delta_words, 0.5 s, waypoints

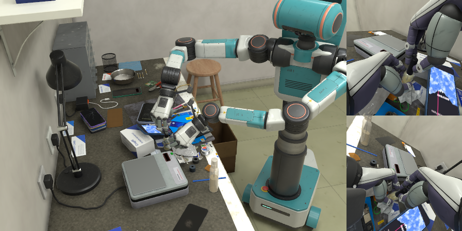R -67 808 1124, 0 100 -1, -39 -1 -92, 8, tips 14 37 121, 24 60 122, 6 60 123, -8 29 64, -17 31 57. L -63 864 1116, -70 64 31, 40 0 92, 23, tips 15 -25 122, 24 -63 123, 7 -63 123, -8 -29 65, -17 -31 57. Camera 909, -3 55 83, 100 5 0

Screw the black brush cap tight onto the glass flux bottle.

R away 1 cw 9 close 8t508537476i496480493m498478488r500500499l501500501 L right 0 tipaway 0 close 17t507457478i496525491m498521490r500500499l501500502
